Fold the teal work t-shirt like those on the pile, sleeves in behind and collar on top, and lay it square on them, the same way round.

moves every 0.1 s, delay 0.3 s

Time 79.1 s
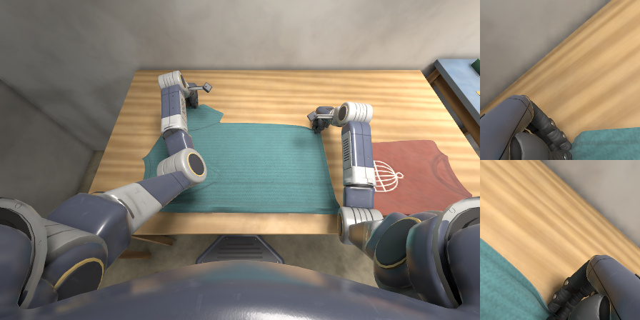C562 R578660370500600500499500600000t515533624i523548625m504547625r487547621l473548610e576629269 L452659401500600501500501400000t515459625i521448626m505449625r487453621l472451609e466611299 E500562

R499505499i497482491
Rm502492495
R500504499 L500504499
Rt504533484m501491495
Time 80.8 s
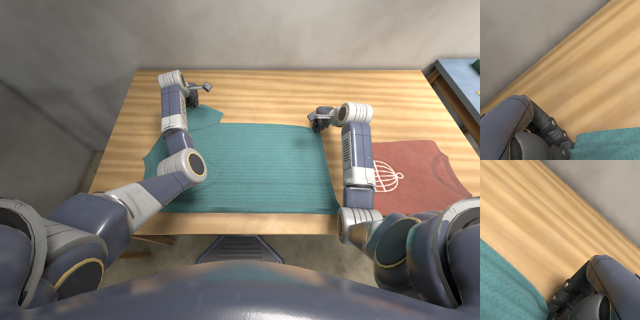C562 R578660369500600500499500600000t515536624i521548625m504546625r487547621l473548610e576629268 L452659399500600499501499400000t514455624i522447626m505451625r487453621l472451609e467612297 E500562

R500494495501500500500 L500483488
R500492495502500500500i497481490 L500480487501500500500
R500491495502500500500 L499478485502500500500
R500490494502500500500 L500477483
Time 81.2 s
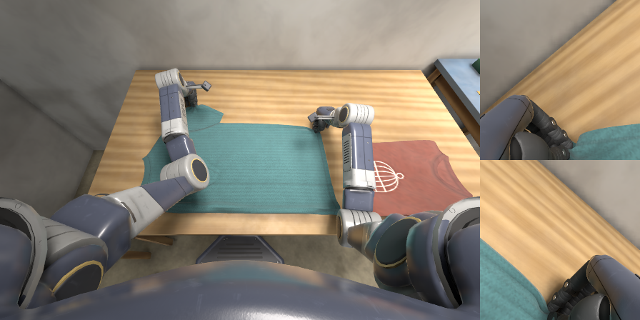C562 R577659368500600501499499600000t515538623i521549625m504546625r487547621l473548610e575630267 L452653396499600501501501400000t514455624i522447626m505451625r487453621l472451609e468615294 E500562

R499490493502500500500 L500476481502500499500
R499490493502500500500 L500476480502500499500
R500490493502500500500 L499476479502500500500
R500491493503500500500 L500477479502500500500
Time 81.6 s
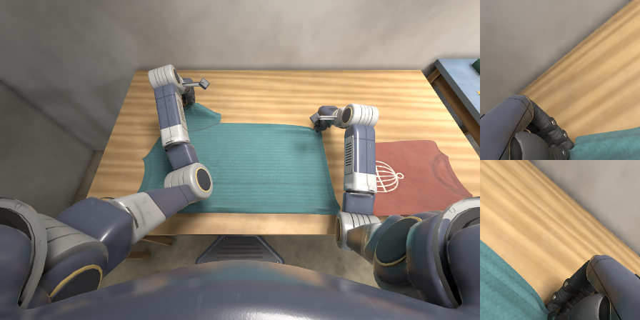C562 R578655366500600504499496600000t515538623i522549625m504546625r487547621l473548610e574631265 L452644389499600504501504400000t514455624i522447626m505451625r487453621l472451609e470618289 E500562

R500491492503500500500 L500478478502500500500
R500491492502500500500 L499480477502500500500e505504491
R499492492502500500500 L499481476502500500500
R499493491503500500500 L500483475502500500500
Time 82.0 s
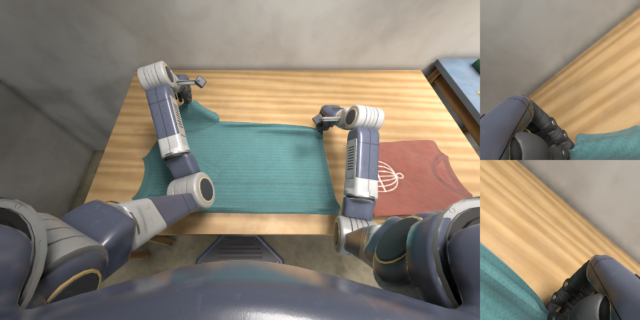C562 R577651363500600508499492600000t515538623i522549625m504546625r487547621l473548610e572632262 L452633380499600508501508400000t514455624i522447626m505451625r487453621l472451609e471621285 E500562

R500493491503500500500 L500485475503500500500
R500494491503500500500 L499488474503500500500
R499495491503500500500 L499490474502500500500
R499497491503500500500 L499493474502500499500
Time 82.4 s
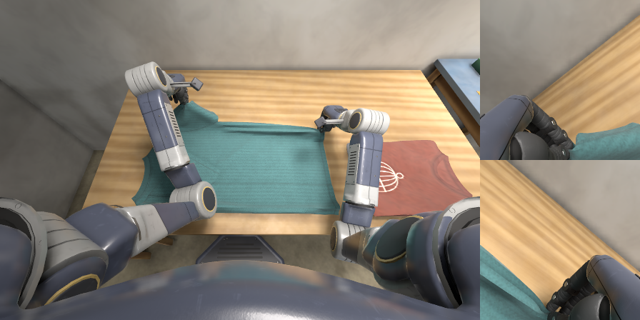C562 R578647360500599512499488599000t515538623i522549625m504546625r487547621l473548610e570633258 L452625370499599512501512401000t514455624i522447626m505451625r487453621l472451609e472624279 E500562

R500497492503500500500 L500495474503500499500
R500498491503500500500 L500498474503500500500
R499499491503500500500 L500501474502500500500
R499500491503500500500 L499505473502500500500
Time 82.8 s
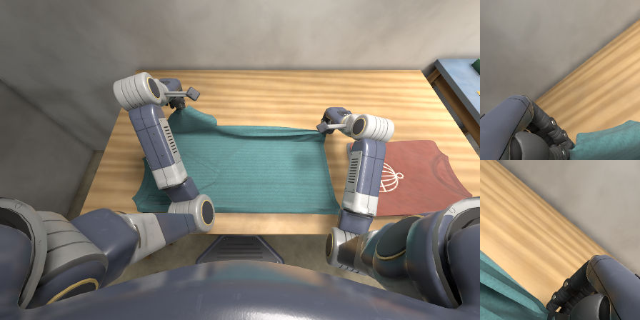C562 R578646357500599516499484599000t515538623i522549625m504546625r487547621l473548610e566634254 L452621359500599516501516401000t514455624i522447626m505451625r487453621l472451609e470628271 E500562

R500501491503500500500 L499507473503500500500
R500502491503500500500 L499509474503500500500
R499503491503500500500 L500512475502500500500
R499505492502500500500 L500514475502501500500
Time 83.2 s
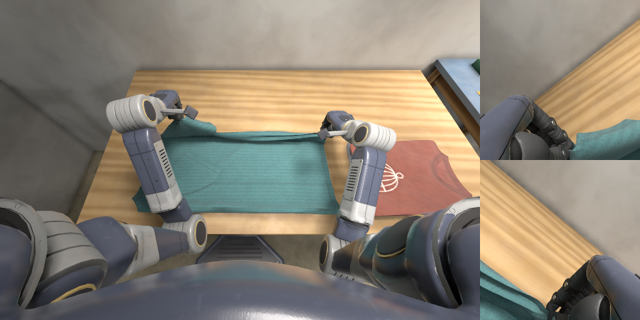C562 R578646353500598521499479598000t515538623i522549625m504546625r487547621l473548610e562635250 L452623348499598521501521402000t514455624i522447626m505451625r487453621l472451609e463634258 E500562

R500505492502500500500 L500516476503501499500
R500505492503500500500 L500518477503500499500
R500506492503500500500 L499519477502500500500e448485455
R500507493502500500500 L499520478502500500500e452480458
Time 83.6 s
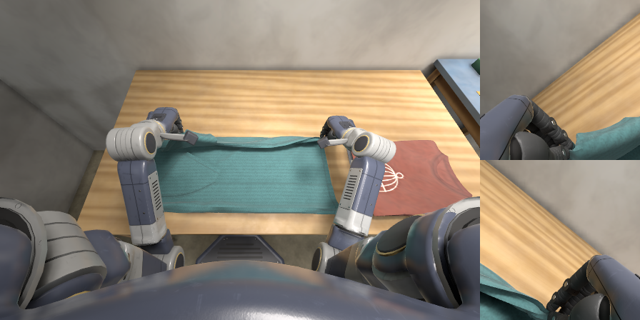C562 R578648350500597524499476597000t515538623i522549625m504546625r487547621l473548610e557636245 L452628337499597525500525403000t514455624i522447626m505451625r487453621l472451609e447636238 E500562

R500508493502500500500 L500522479503500500500
R500508493502500500500 L500523480
R500507493502500500500 L500522480502500500500
R500507494502500500500 L499522482
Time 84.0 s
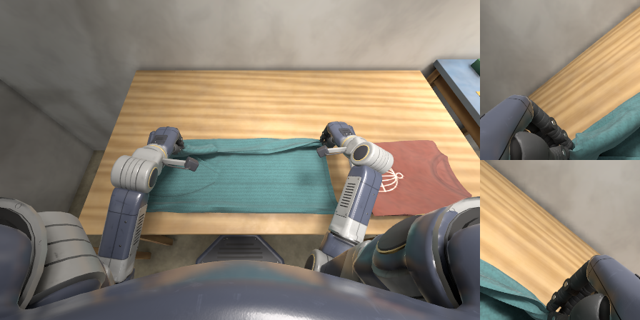C562 R578651347500596528499472596000t515538623i522549625m504546625r487547621l473548610e551636241 L453637328499596529501529404000t514455624i522447626m505451625r487453621l472451609e426627219 E500562

R500507494502500500500 L500521483502500500500
R500506495502500500500 L500518486
R500505496 L500517488501500500500
R500505497501500500500 L500514490
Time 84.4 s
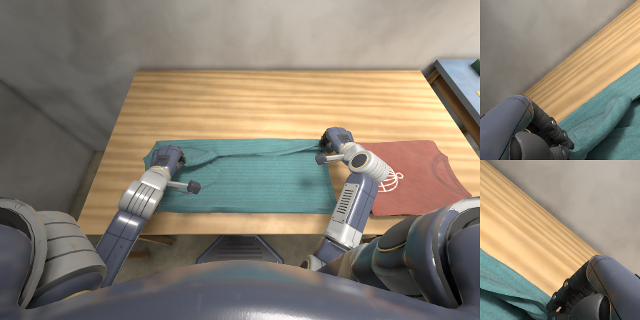C562 R578654345500595531499469595000t515538623i522549625m504546625r487547621l473548610e546635238 L452647320499595531501531405000t514455624i522447626m505451625r487453621l472451609e420618207 E500562

R500504497 L500511492501500500500
R500503497501500500500 L501508494
R500502498 L500507494
R500501498 L500505496
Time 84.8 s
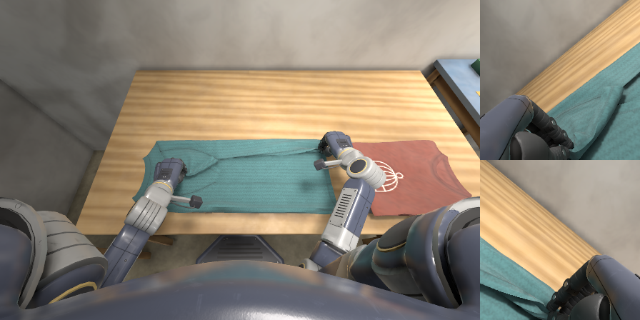C562 R578657344500594533499467594000t515538623i522549625m504546625r487547621l473548610e544635237 L453654315499594533501533406000t514455624i522447626m505451625r487453621l472451609e421614201 E500562

L500503498
hold
hold
hold
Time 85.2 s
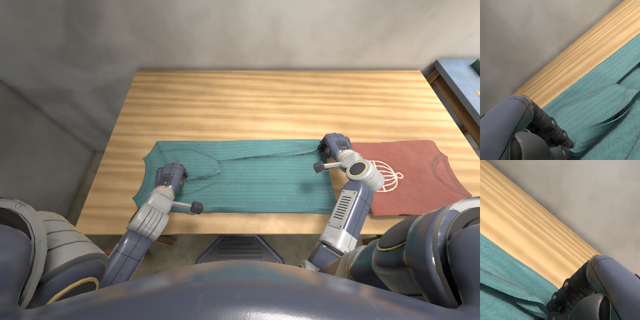C562 R578657343500594534499466594000t515538623i522549625m504546625r487547621l473548610e543634236 L453657314499594534501534406000t514455624i522447626m505451625r487453621l472451609e422613199 E500562

hold
hold
R501501500
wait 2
R500500499
hold
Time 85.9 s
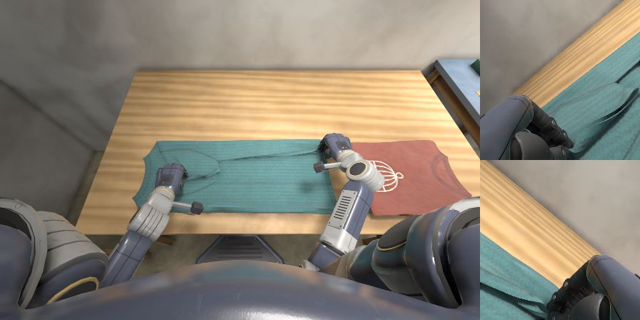C562 R578658343500594534499466594000t515538623i522548625m504546625r487547621l473548610e543635237 L453657313499594533501533406000t514455624i522447626m505451625r487453621l472451609e422613199 E500562

hold
R500500497501500500500 L500500499501500500500
R500500495502500500500 L500500498
R501499492503500500500 L500500496501500499500
R501499490503500500500 L500500495502500499500e501495494
R500499490504500500500 L500500495502500500500e502495493
R500500489504500500500 L500500495502500500500e505495493
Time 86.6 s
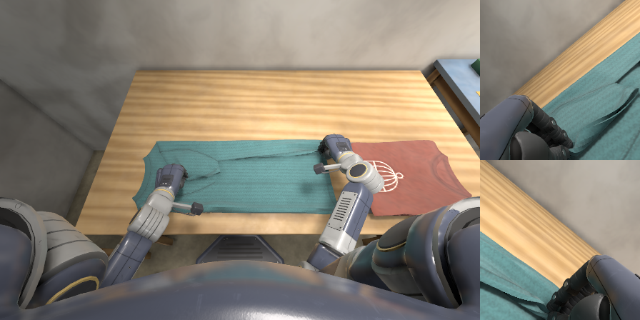C562 R578658342500593535499465593000t515538623i522549625m504546625r487547621l473548610e541634235 L453657313499594534501534406000t514455624i522447626m505451625r487453621l472451609e423612198 E500562

R500500489503500500500 L500500496502500500500e506496492
R500499490503500500500 L500500496502500500500e506496493
R500499492503500500500 L500500496
R500500494502500500500 L500500497501500500500
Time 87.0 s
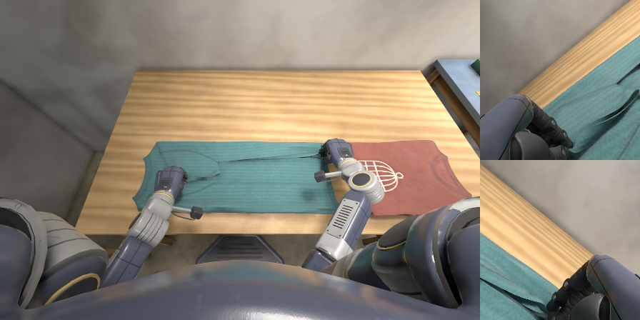C562 R578657338500591541499459591000t515538623i522548625m504546625r487547621l473548610e535632232 L453657311500593537501537407000t514455624i522447626m505451625r487453621l472451609e425610195 E500562

hold
hold
hold
hold
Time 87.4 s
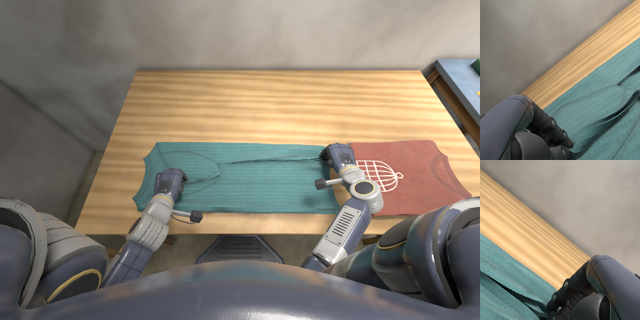C562 R578657335500590544499456590000t515538623i522548625m504546625r487547621l473548610e533631231 L453657310500592539501539408000t514455624i522447626m505451625r487453621l472451609e427609193 E500562

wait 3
Rt504530486i497482491m501492495l499501500 Lt506468482i497522490
Rt503520492i498491496m501500498r499507501l498507501 Lt504481490i498512494m500500498r499493501l498493501
R501499499t501498500i500513502m500514501r499517502l497516501 Lt502506499i499493500m499487501r499483502l498484501
Rt500481502i500524501m499523501r499524501l500527500 L500499499t502521501i499479499m499476501r500473502l500476500
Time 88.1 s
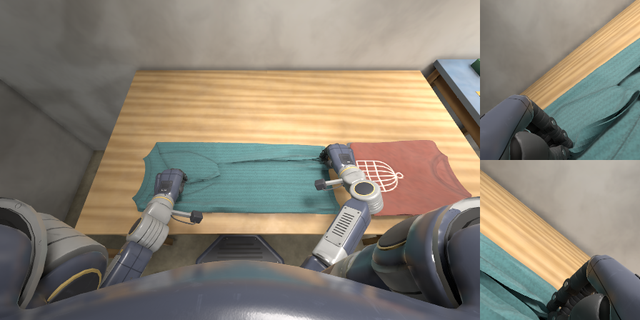C562 R578657335500590544499456590000t515538623i522549625m504546625r487547621l473549610e533631231 L453657310500592539501539408000t514455624i522447626m505451625r487453621l472451609e426609193 E500562

R500498499t500477501i499524499m499525500r500516500l501520499 L500498499t502529502i500480500m500477502r500483499l502479499
R500497499t500483501m500515500r502508499 L500497499t500523501i500484499m500486500r501493498l502488499
R500497498i500506499m500507499r501506499l501504499 L500497498t500510500i500494500m500496500r501495499l501495499
R500497497t500498500i500501500 L500496497t500502500i500499500
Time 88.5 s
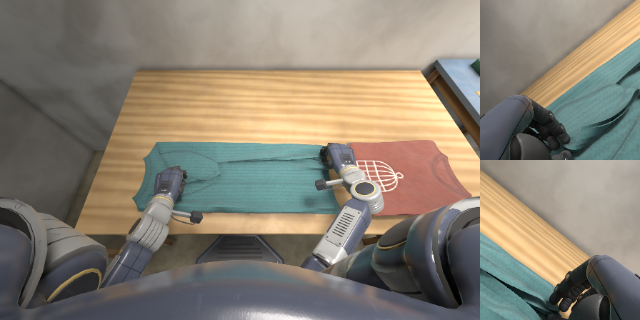C562 R578657335500590544499456590030t515524625i521570626m504569626r486569623l471574610e533631231 L453657310500592539501539408028t515472625i521430626m504429626r487429623l471427610e426609193 E500562

R500497496r500504500 L500496497r500497500
R500496496 L500496496
R501496496499500500500 L500496496
R501495495e497500503 L499495496
